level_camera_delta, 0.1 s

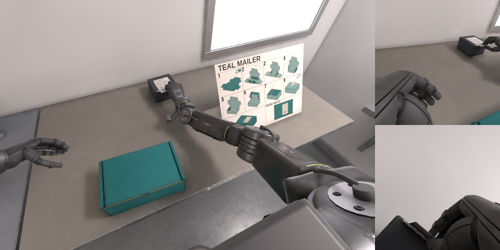R -89 502 650, -39 50 78, -22 -87 45, 0, tips 13 36 103, 17 46 105, 3 47 104, -10 45 102, -23 45 92. L -363 436 260, 71 70 8, 25 -14 -96, 51, tips 13 -7 104, 17 -71 105, 3 -71 105, -10 -72 102, -23 -73 92. Base. Camera 582, 0 76 65, 100 0 0

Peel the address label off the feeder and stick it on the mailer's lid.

R505491491500500500500t501509496i500494498m500498499r500498499l500500500 L500500500500500500501t500500500i500500500m500500500r500500500 B500500500
